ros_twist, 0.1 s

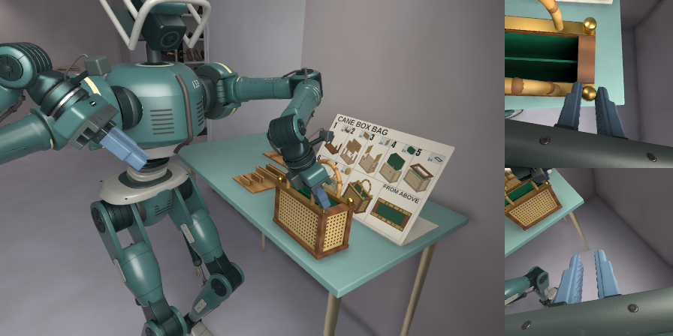R 353 -276 1118, 50 50 -71, 71 -70 1, 17. L 526 80 952, 26 43 -86, 85 -52 0, 18. Base. Camera 809 -547 1321, -57 72 -40, 78 63 2

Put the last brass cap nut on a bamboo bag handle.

right_twist: {linear: {x: 0.000, y: 0.000, z: 0.000}, angular: {x: 0.00, y: 0.00, z: 0.00}}
right_gripper: {position: 0.017}
left_twist: {linear: {x: 0.003, y: 0.014, z: -0.003}, angular: {x: 0.00, y: 0.00, z: 0.00}}
left_gripper: {position: 0.000}
cmd_vel: {linear: {x: 0.000, y: 0.000}, angular: {z: 0.00}}
